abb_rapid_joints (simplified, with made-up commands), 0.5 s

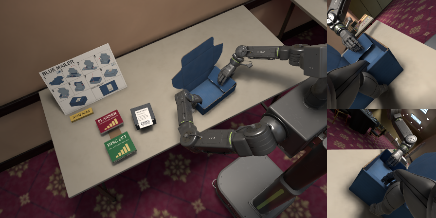R joints 55 31 -76 62 -69 58 98, 531 -111 807, -1 10 -99, -6 99 10, 60, tips 13 8 105, 17 81 105, 3 80 105, -10 78 102, -23 69 92. L joints 43 31 -60 69 84 -62 -69, 511 134 776, 1 7 -100, -1 100 7, 3, tips 13 -32 103, 16 -49 104, 4 -48 104, -10 -48 102, -23 -47 91. Torso joints 771. Base. Camera -73 635 2112, 45 -22 -87, -57 -82 -9
T_ROB_R: MoveAbsJ [54.8,30.6,-76.0,61.5,-69.3,58.0,97.6], v10, fine, tool0;
T_ROB_R: g_MoveTo 59.5;
T_ROB_R: Set_thumb [12.7,8.4,104.6];
T_ROB_R: Set_index [17.5,80.6,105.5];
T_ROB_R: Set_middle [3.3,80.5,105.2];
T_ROB_R: Set_ring [-10.4,77.6,102.2];
T_ROB_R: Set_little [-22.9,69.2,91.9];
T_ROB_L: MoveAbsJ [42.7,31.2,-60.1,69.4,84.1,-61.8,-69.3], v10, fine, tool0;
T_ROB_L: g_MoveTo 3.5;
T_ROB_L: Set_thumb [13.2,-32.3,103.3];
T_ROB_L: Set_index [16.5,-48.6,103.7];
T_ROB_L: Set_middle [4.0,-48.2,104.4];
T_ROB_L: Set_ring [-10.4,-47.8,101.8];
T_ROB_L: Set_little [-23.3,-47.2,91.3];
Set_torso [771.4];
Set_base [0.0,0.0,0.0];

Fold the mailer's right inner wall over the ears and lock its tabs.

T_ROB_R: MoveAbsJ [57.4,27.6,-82.7,60.6,-78.1,55.6,105.5], v60, fine, tool0;
T_ROB_R: g_MoveTo 47.9;
T_ROB_R: Set_thumb [12.8,16.7,103.6];
T_ROB_R: Set_index [17.5,76.5,105.5];
T_ROB_R: Set_middle [3.3,77.5,105.2];
T_ROB_R: Set_ring [-10.4,77.2,102.4];
T_ROB_R: Set_little [-22.9,76.6,90.9];
T_ROB_L: MoveAbsJ [42.4,31.1,-59.8,69.0,84.7,-61.6,-69.9], v10, fine, tool0;
T_ROB_L: g_MoveTo 0.0;
T_ROB_L: Set_thumb [16.3,-62.3,86.3];
T_ROB_L: Set_index [16.6,-34.7,97.6];
T_ROB_L: Set_middle [3.8,-38.8,99.7];
T_ROB_L: Set_ring [-9.7,-44.2,100.2];
T_ROB_L: Set_little [-22.9,-47.0,91.4];
Set_base [0.1,-0.3,0.0];
